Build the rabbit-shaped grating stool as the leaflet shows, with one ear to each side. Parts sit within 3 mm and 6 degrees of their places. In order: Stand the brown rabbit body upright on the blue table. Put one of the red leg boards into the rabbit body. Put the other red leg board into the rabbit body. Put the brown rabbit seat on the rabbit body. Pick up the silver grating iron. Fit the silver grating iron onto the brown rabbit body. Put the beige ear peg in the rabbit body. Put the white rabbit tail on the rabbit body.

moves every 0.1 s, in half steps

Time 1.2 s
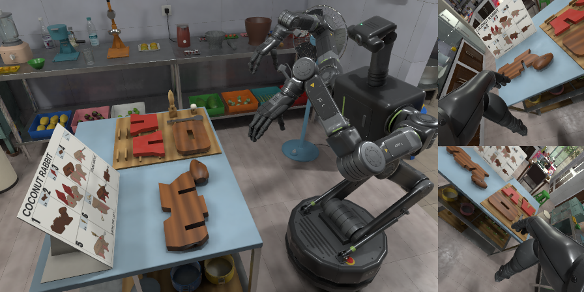C536 R550622568500600500407500464096t515488623i521606624m504606625r487607622l472604602e628593629 L537631453500600500593500536096t515512623i521394624m504394625r487393622l472396602e596628408

R502498499 L502498499
Lm500502500
Li498500500m500519499r500511501l500502501
Li496500500m500544485r500542494l502524507
Li495500500m501555462r502563467l506554496
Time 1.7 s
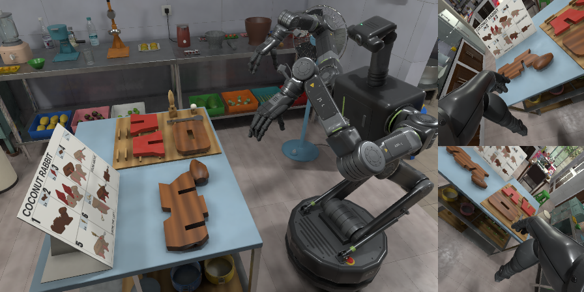C536 R550622568500600500407500464096t515488623i521606624m504606625r487607622l472604602e628593629 L537631453500600500593500536086t515512623i518395624m504428617r487423620l473411608e596628409

Lm502541456r503551448l507561468
Li498500500m502517469l505539455
Ll501510465
Lm500501494l500499484
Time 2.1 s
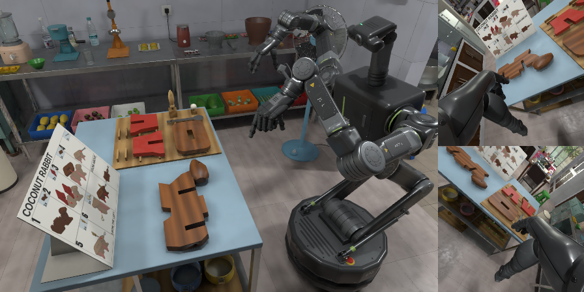C536 R550622568500600500407500464096t515488623i521606624m504606625r487607622l472604602e628593629 L537631453500600500593500536072t515512623i516395624m506456578r490461571l478461564e596628409

Lm500500496r500499495l500499494
L503498498m500500497
Ri501500500r500489501l500498501
Ri502500500m501500500r500458494l502476507
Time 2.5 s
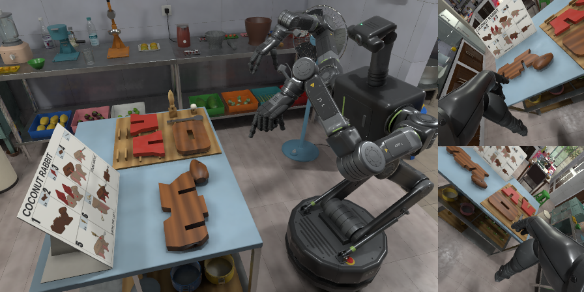C536 R550622568500600500407500464096t515488623i522605624m504606625r487599622l472602603e628593629 L537631453500600500593500536072t515512623i515394624m506456575r490460566l478461560e596628408

Ri502500500m502500500r502437467l506446496
Rm502500500r503449447l507439468
Rr502477457l505461455
Rl501489465
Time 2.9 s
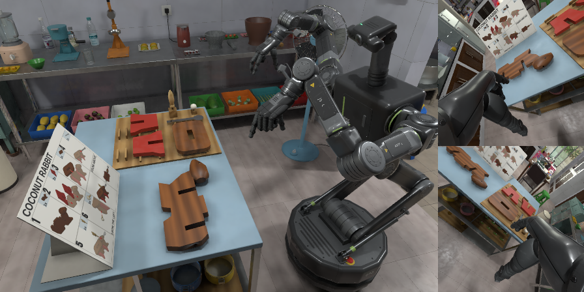C536 R550622568500600500407500464096t515488623i523606624m506606625r490539574l479538577e628593629 L537631453500600500593500536072t515512623i515394624m506456575r490460566l478461560e596628408

Rr500500496l500500486
Rr500500498l501500496
R506490499r500500498l501500498e489508509 L504488500
R507472500r500500498l501500498e473512521 L505470501499500503500e506478506
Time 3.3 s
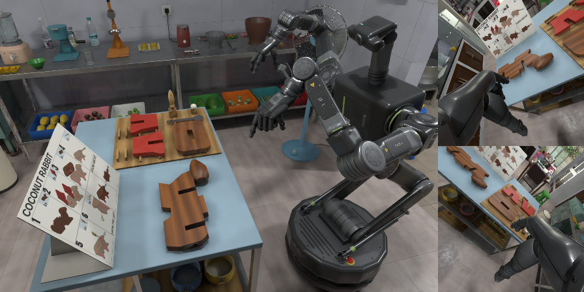C536 R550622568500600500407500464096t515488623i523606624m506606625r490539569l479538562e627594629 L537630453500600500593500536072t515512623i515394624m506456575r490460566l478461560e596628408

R507454500499500503500r500500498e461506528 L505452501e508464514
R504448500r500500498l500500499e459492525 L505448501e510462517
R502456499e462484518 L503458498e510468517
R498472497502500499500r500501499l500501499e463490513 L500476496502500499500e506482513
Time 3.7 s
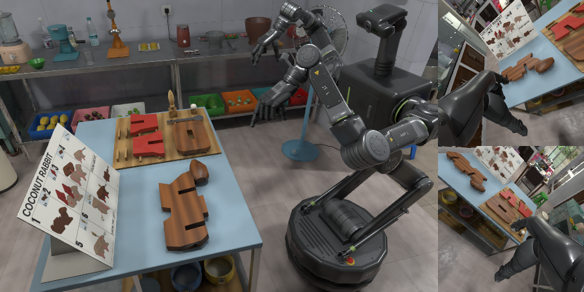C536 R551612568499600499407499464096t515488623i523606624m506606625r490539567l479538561e620593634 L537620453499600500593501536072t515512623i515394624m506456575r490460566l478461560e598621411

R497490495r500501499e471504506 L497494495
Re482510501
hold
R502494499500500500500 L502494499500500500500
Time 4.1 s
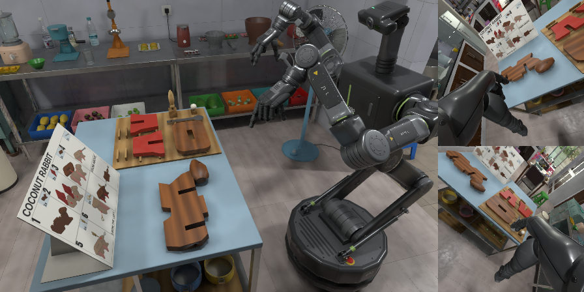C536 R550612568500600500407500464096t515488623i523606624m506606625r490540566l479539560e616594635 L537621453500600500593500536072t515512623i515394624m506456575r490460566l478461560e598621412

hold
hold
B505499498
B515496493
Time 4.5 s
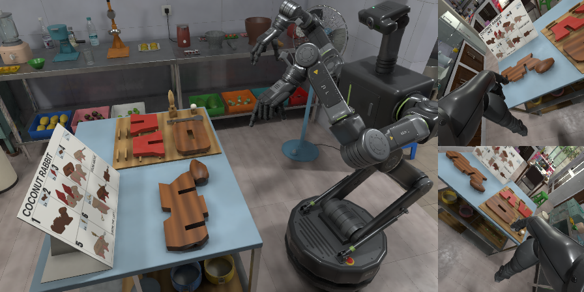C536 R550612568499600500407500464096t515488623i523606624m506606625r490540566l479539560e616593635 L536620453500600500593500536072t515512623i515394624m506456575r490460566l478461560e597620412

B528492487
B540489482
L489506497 B549486478
B556484475
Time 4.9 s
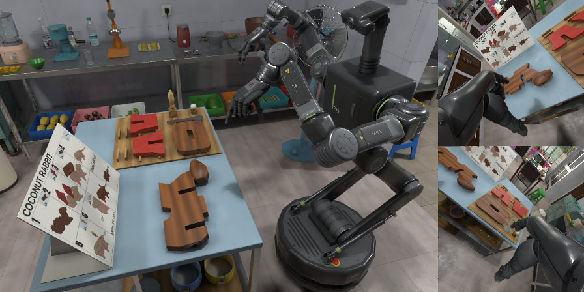C536 R534612572500600500405500470096t515488623i523606624m506606625r490540566l479539560e606593635 L514621459500600500595500530072t515512623i515394624m506456575r490460566l478461560e577620414

B560483473
B560483472
B558483473
B552485476
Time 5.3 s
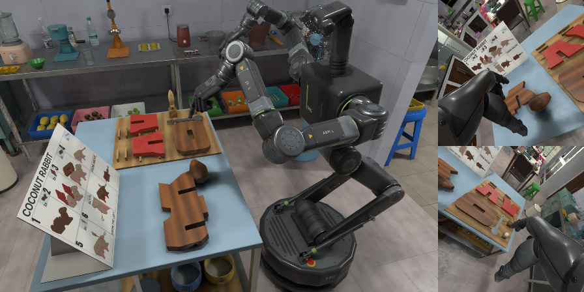C536 R515612579500600500403500477096t515488623i523606624m506606625r490540566l479539560e590594637 L487621467500600500597500523072t515512623i515394624m506456575r490460566l478461560e543620419

B545487480
B535491484
B523494489
B510497495
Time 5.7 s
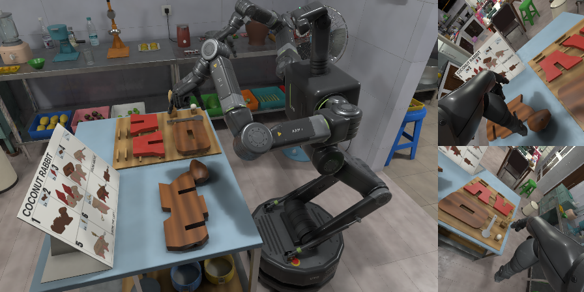C536 R502612585500600500402500482096t515488623i523606624m506606625r490540566l479539560e581594639 L469621475500600500598500518072t515512623i515394624m506456575r490460566l478461560e523620423

hold
hold
hold
hold
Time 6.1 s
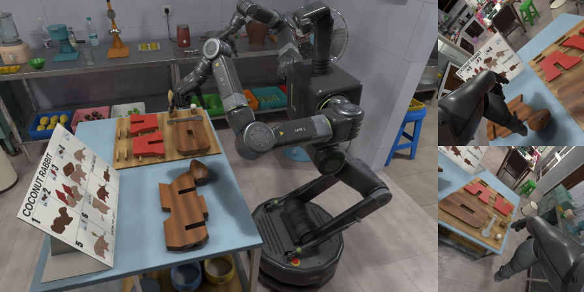C536 R504612585500600500402500482096t515488623i523606624m506606625r490540566l479539560e581593639 L470620475500600500598500518072t515512623i515394624m506456575r490460566l478461560e522620423

hold
hold
hold
hold
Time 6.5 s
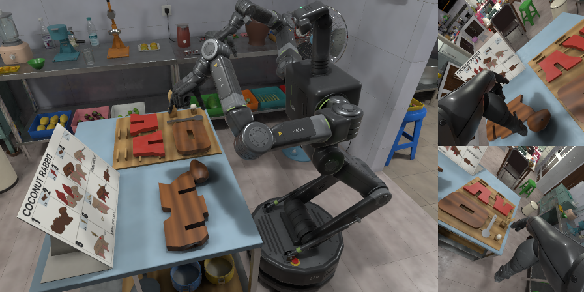C536 R503612585500600500402500481096t515488623i523606624m506606625r490540566l479539560e580593639 L469621475500600500598500518072t515512623i515394624m506456575r490460566l478461560e522620423

L511512487491514505500e514498468
L517528474483528510500e528498439
L524544462476540514500e541512417
L528550457474546518500
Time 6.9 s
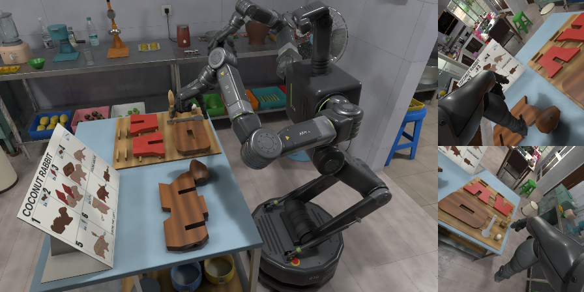C536 R503612585500600500402500481096t515488623i523606624m506606625r490540566l479539560e580593639 L472627470492599489600508499072t515512623i515394624m506456575r490460566l478461560e526621414

L532554455472550519500
L530554454469550519500
L530554454469550519500
L529554455471550518500
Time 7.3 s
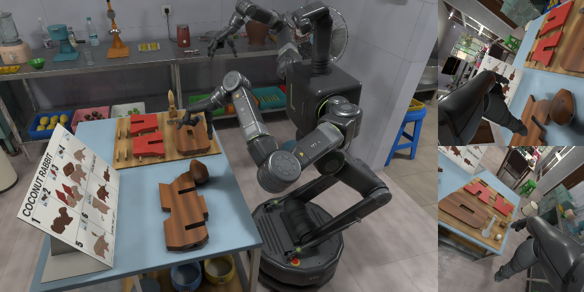C536 R503612585500600500402500481096t515488623i523606624m506606625r490540566l479539560e580594639 L477637460473593475592517464072t515512623i515394624m506456575r490460566l478461560e537629399

L530556454471552518500
L529556452471552518500
L529556452472550519500
L531556451472550519500
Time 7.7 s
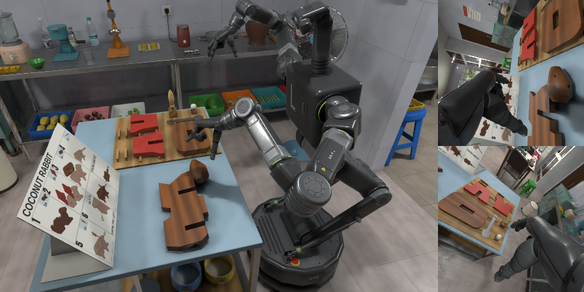C536 R503612585500600500402500481096t515488623i523606624m506606625r490540566l479539560e580594639 L481648451452583471571517432072t515512623i515394624m506456575r490460566l478461560e554636385

L531556451470550520500
L530556449469550519500
L529558447471550518500
L531562444471550518500
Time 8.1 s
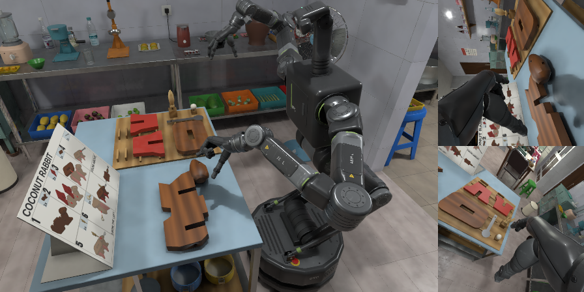C536 R503612585500600500402500481096t515488623i523606624m506606625r490540566l479539560e580594639 L486657443435572473547510412072t515512623i515394624m506456575r490460566l478461560e576637375

L540568434475542517500
L546574426482534513500
L546566428490520506500
L538554440495508503500
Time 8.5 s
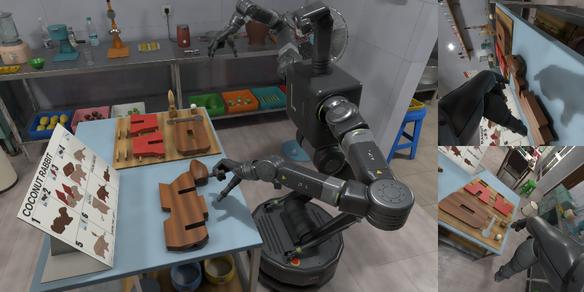C536 R503612585500600500402500481096t515488623i523606624m506606625r490540566l479539560e580594639 L493670430424562481525501403072t515512623i515394624m506456575r490460566l478461560e597631371

L523530465
hold
hold
L498500501
